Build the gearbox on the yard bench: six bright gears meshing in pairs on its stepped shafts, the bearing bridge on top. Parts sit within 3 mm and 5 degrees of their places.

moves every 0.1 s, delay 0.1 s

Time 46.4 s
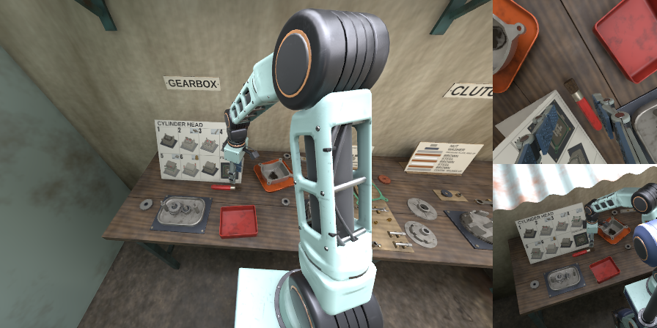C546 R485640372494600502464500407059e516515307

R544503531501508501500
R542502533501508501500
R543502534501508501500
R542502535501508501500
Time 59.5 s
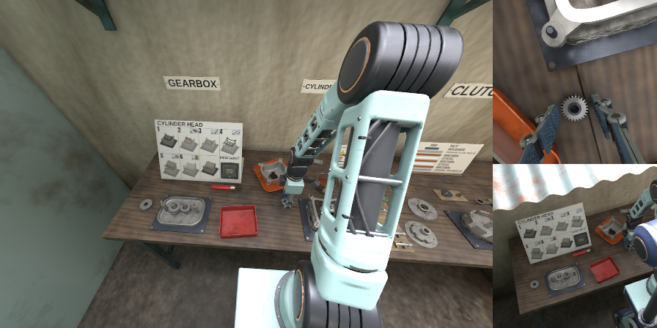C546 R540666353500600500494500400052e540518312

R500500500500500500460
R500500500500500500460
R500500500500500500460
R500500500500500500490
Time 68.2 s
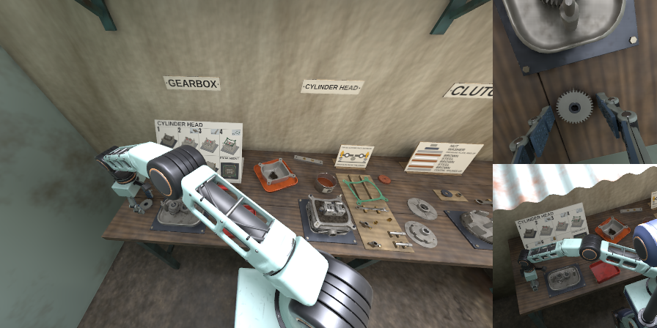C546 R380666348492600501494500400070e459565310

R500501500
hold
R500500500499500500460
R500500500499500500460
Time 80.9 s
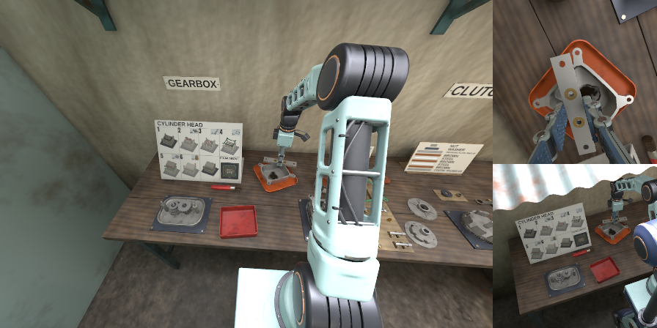C547 R532642393500600501477501403027e535523319

R451497473499497501500
R452496474
R451496474500498500500
R451496474500497500500
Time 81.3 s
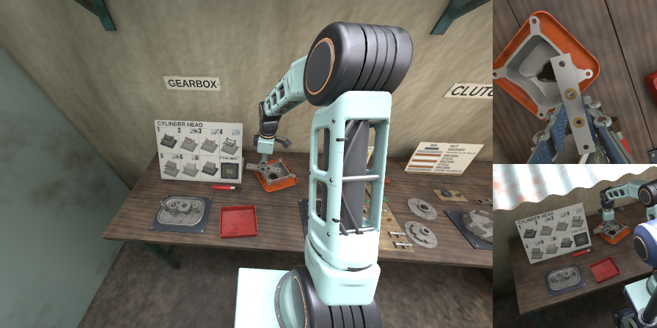C547 R511641381500600501481501402027e527518312

R451496475499497501500
R449496475499497501500
R450497475499497500500
R450496475500497500500
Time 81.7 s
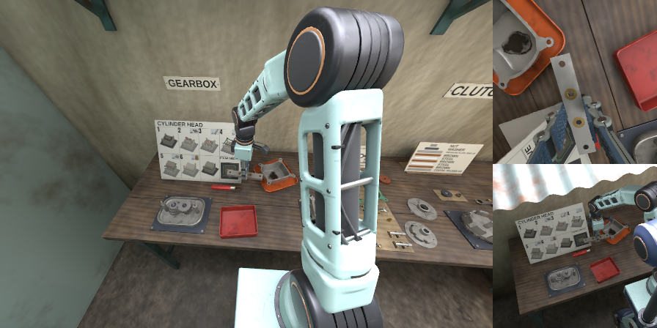C547 R490639370500600500485500401027e519515307

R450496476500497501500
R450496477500497501500e479501492
R450496477500497501500
R450496477
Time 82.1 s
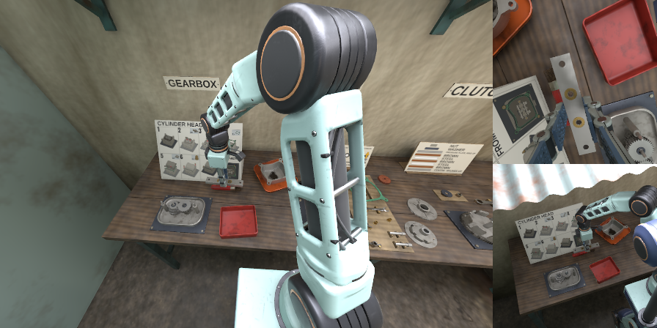C547 R468638359500600501490501401027e510514303

R449496477500498501500
R448496477500497501500
R449497477
R450497477499499500500
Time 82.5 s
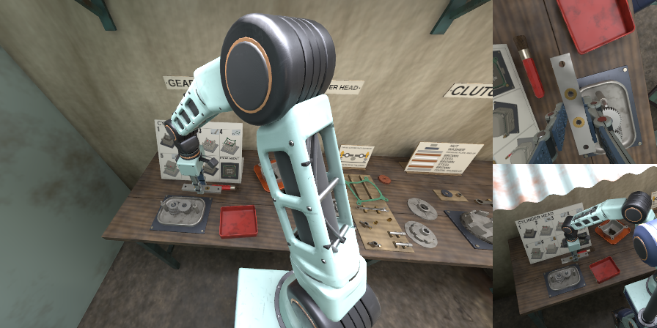C547 R446636349500600501493501400027e501516301

R457499480499499500500
R465502484
R478508490
R489513495
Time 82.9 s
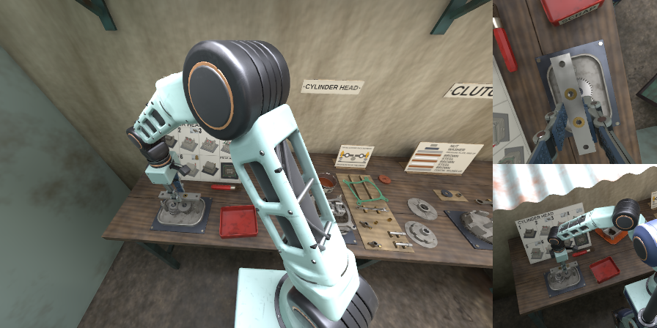C547 R427636340500600500495500400027e491520301

R497510499
hold
hold
hold
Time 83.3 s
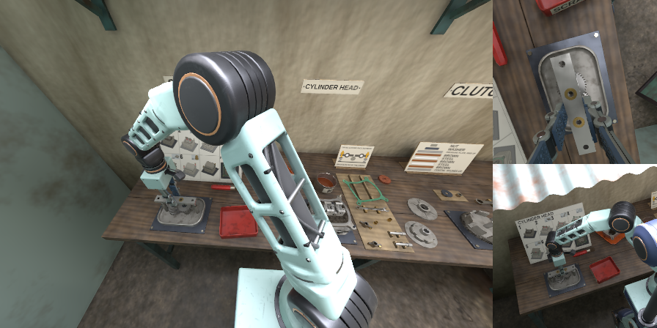C547 R425640339500600500495500400027e489522302

R500504500
R500508500500500499500
R500511501
R500510501
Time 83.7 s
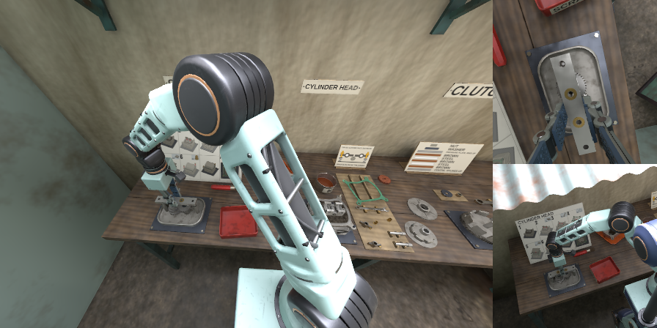C547 R425642339500600500495500400027e488523302

R500509500
R500509500
R500509500
R500508500
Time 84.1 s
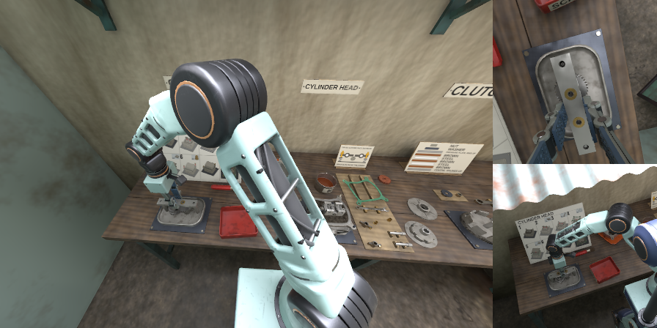C547 R425646339500600500495500400027e486525303

R500505500
hold
hold
R500502500500500500523
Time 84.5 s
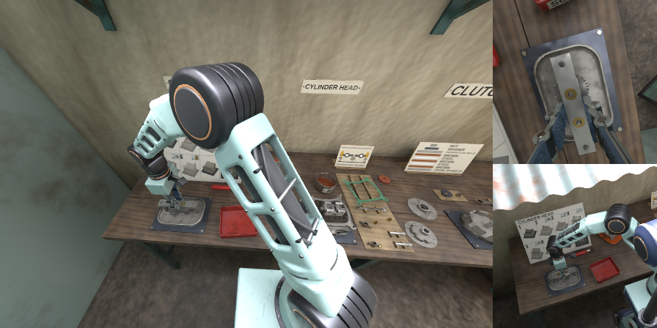C546 R424648339500600500494500400027e486526304

hold
hold
hold
hold
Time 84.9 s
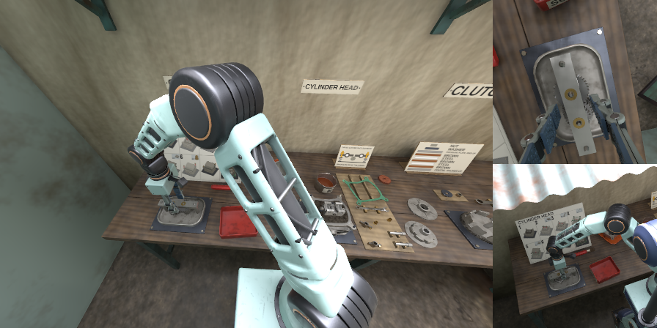C546 R424648339500600500494500400050e486526304

hold
R500496500
R500488500
R500479499
R500470497
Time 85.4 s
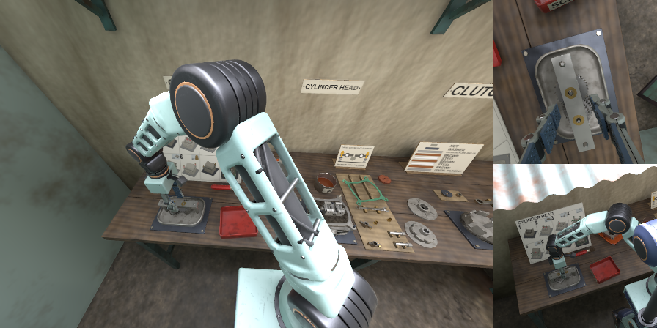C547 R425645339500600500494500400050e486525303

R500467493
R499467488
R499474487
R499481489
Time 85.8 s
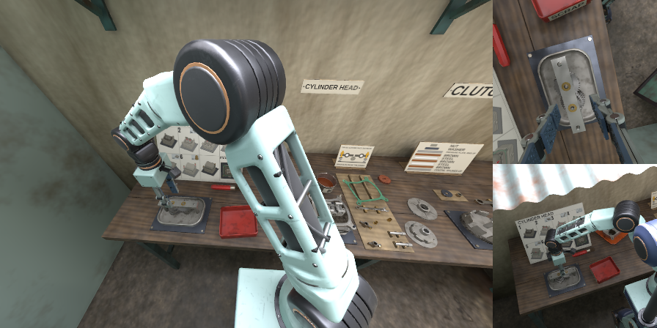C547 R424631336500600500494500400050e491519298

R500489493
hold
hold
R500501500
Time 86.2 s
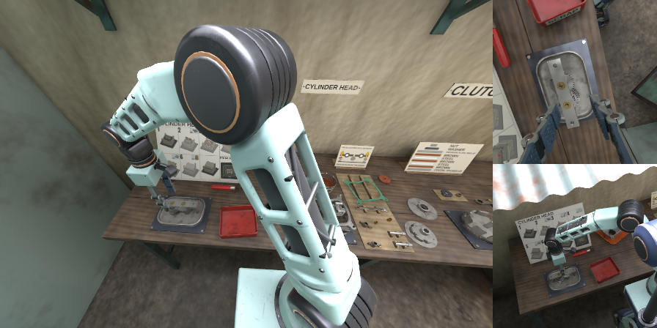C546 R424627333500600500494500400050e493517295

hold
hold
hold
hold
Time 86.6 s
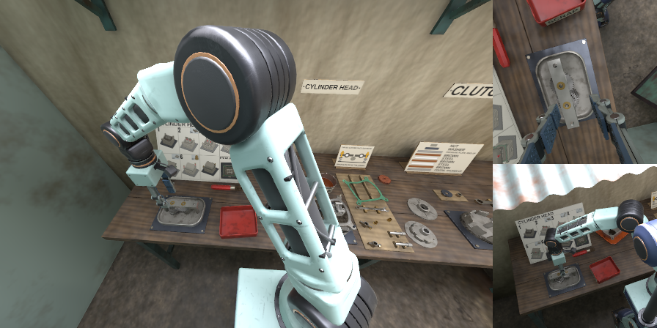C546 R424627333500600500494500400050e493517296

hold
hold
hold
hold
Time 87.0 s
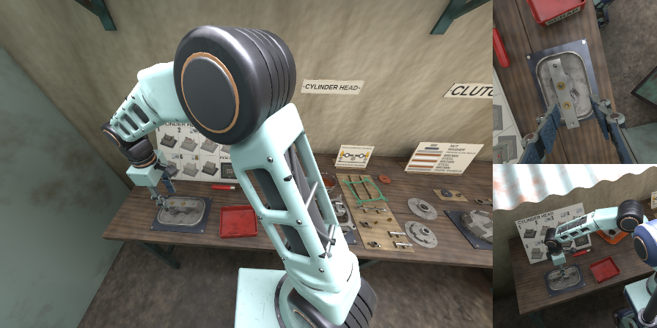C546 R424627333500600500494500400050e493517296

done
